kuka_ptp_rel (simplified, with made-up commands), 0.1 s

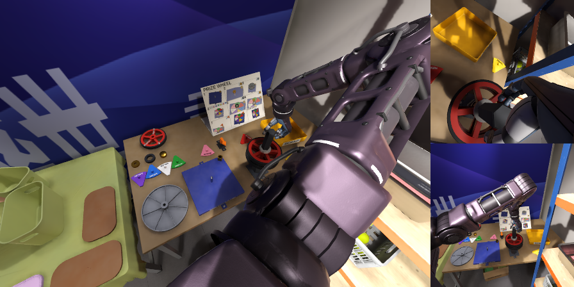R joints 18 115 -63 101 98 -52 125, 233 -549 279, 28 32 -90, -60 -68 -43, 50, tips 12 8 104, 20 70 106, 6 70 105, -9 34 53, -18 32 49. Torso joints 820. Base. Head -48 50. Camera 101 -61 757, 43 -48 -77, -74 -67 0

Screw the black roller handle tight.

PTP_REL {A1 1.26, A2 0.07, A3 -1.08, A4 -0.01, A5 -1.01, A6 2.31, A7 -11.43}
GRIP(49.3)
SET_ring({ring_x 0.0, ring_y -0.1, ring_z 1.6})
